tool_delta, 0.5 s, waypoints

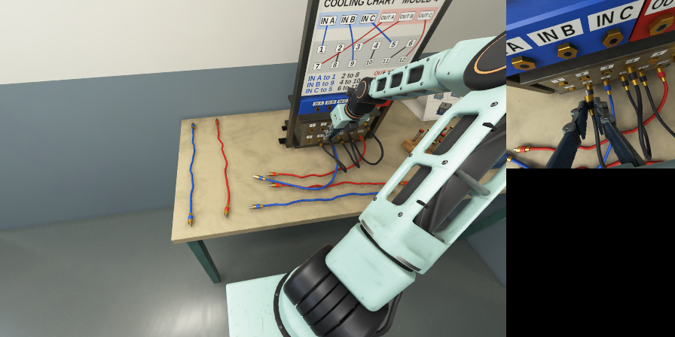R 304 562 635, -7 91 40, 99 1 17, 15. Base. Head -9 50. Camera 690, 0 77 64, 100 0 0

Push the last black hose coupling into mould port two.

R505499506499501500485 B500500500
